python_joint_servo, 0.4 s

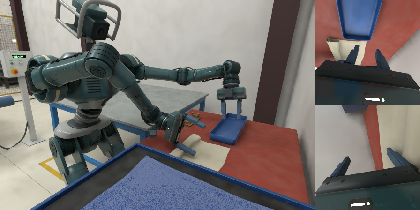R joints 108 -8 -136 97 -153 78 48, 568 40 942, 97 3 -24, -24 0 -97, 108. L joints 81 39 -63 65 -95 87 -66, 621 254 979, 22 -30 -93, 98 4 21, 48. Torso joints 354. Base. Camera 806 -518 1248, -57 77 -29, 80 60 2
right.servo_j([1.889, -0.146, -2.370, 1.695, -2.677, 1.365, 0.833])
right.gripper.move(0.108)
left.servo_j([1.406, 0.678, -1.098, 1.137, -1.652, 1.520, -1.153])
left.gripper.move(0.048)
torso.move(0.354)
base.move(0.000, 0.000, 0.000)

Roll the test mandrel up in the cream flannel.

right.servo_j([1.820, -0.148, -2.400, 1.480, -2.710, 1.206, 0.777])
right.gripper.move(0.110)
left.servo_j([1.407, 0.676, -1.098, 1.132, -1.651, 1.521, -1.155])
